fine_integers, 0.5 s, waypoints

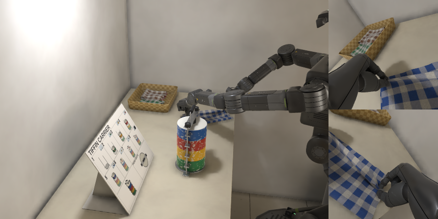R 558 -139 27, 5 10 -99, 91 -41 0, 0, tips 16 39 123, 20 53 124, 6 45 63, -11 43 56, -22 42 51. L 717 39 32, 10 -21 -97, -93 33 -17, 0, tips 15 -41 126, 17 -52 126, 6 -45 62, -11 -43 56, -22 -42 51. Base. Camera -251 1588 954, 53 -72 -44, -81 -59 0
55848,-13868,2665,-25862,-16704,-1450,0,1609,3904,12299,1983,5321,12419,646,4481,6264,-1053,4284,5624,-2203,4203,5132,71750,3902,3219,17554,-25334,3667,0,1466,-4067,12591,1684,-5216,12586,641,-4515,6235,-1051,-4304,5574,-2203,-4176,5087,0,0,0

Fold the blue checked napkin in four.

55862,-13871,2510,-25862,-16700,-1442,0,1722,5552,11641,1932,3726,11679,643,4488,6264,-1074,4310,5600,-2176,4180,5184,71788,3929,2805,17580,-25225,3772,0,1738,-6798,11479,2110,-2692,11414,640,-4517,6275,-1025,-4270,5584,-2152,-4140,5117,12,-2,1
